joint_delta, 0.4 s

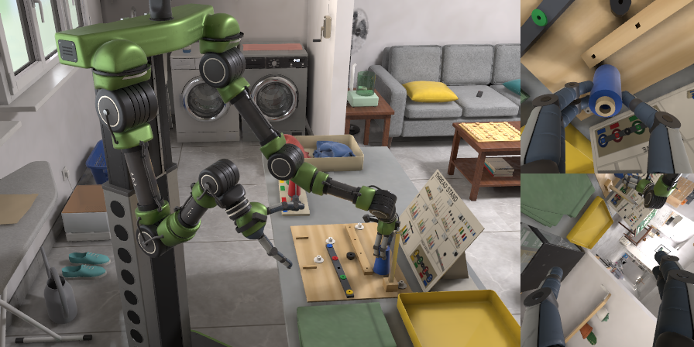R joints 6 5 138 4 -106 -76, 541 -169 1230, 62 61 -50, -20 73 65, 126, tips 0 -75 146, 12 74 147, -12 74 147. L joints 6 31 51 -40 -77 -92, 645 353 893, 0 0 -100, 6 100 0, 35, tips 0 26 145, 12 -27 146, -12 -26 146. Torso joints 763. Base. Camera 1007 -1124 1932, -45 77 -45, 87 50 0

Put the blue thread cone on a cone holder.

R500499501500500500500i500500500m500500500 L542380775517402373485t500488497i500509498m500509498 B500500500
